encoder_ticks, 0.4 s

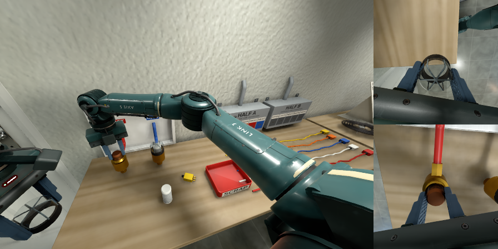R joints 96 -2 -93 56 -83 91 -129, 535 42 113, 0 -1 -100, 11 -99 1, 33. L joints 99 49 -78 125 -74 101 141, 344 167 178, 0 -1 -100, -89 45 0, 53. Torso joints 358. Base. Head -27 32. Camera 109 -41 458, 76 -38 -53, -45 -89 0
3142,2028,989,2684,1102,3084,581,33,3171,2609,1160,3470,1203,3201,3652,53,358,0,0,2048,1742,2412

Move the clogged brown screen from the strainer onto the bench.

3152,2027,994,2682,1107,3094,580,28,3172,2609,1161,3471,1203,3201,3652,47,358,0,0,2048,1743,2412
